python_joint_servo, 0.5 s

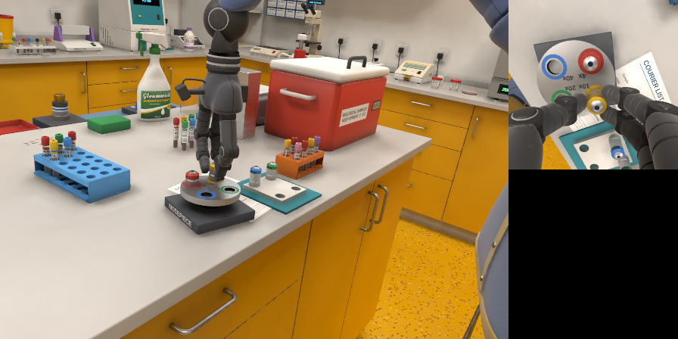R joints 131 17 -128 118 -51 25 -133, 645 -22 89, -1 0 -100, 76 -65 0, 15, tips 0 -18 177, 15 19 179, -15 20 179. Torso joints 617. Base. Camera 298 658 380, 34 -87 -36, -91 -40 10
arm.servo_j([2.295, 0.291, -2.234, 2.055, -0.897, 0.436, -2.328])
arm.gripper.move(0.015)
arm.move_thumb(0.000, -0.018, 0.177)
arm.move_index(0.015, 0.019, 0.179)
arm.move_middle(-0.015, 0.020, 0.179)
torso.move(0.617)
base.move(0.000, 0.000, 0.000)

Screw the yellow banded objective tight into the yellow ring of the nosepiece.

arm.servo_j([2.220, 0.333, -2.129, 2.042, -1.025, 0.411, -1.533])
arm.gripper.move(0.000)
arm.move_thumb(0.000, -0.004, 0.171)
arm.move_index(0.015, 0.004, 0.173)
arm.move_middle(-0.015, 0.007, 0.174)
torso.move(0.616)
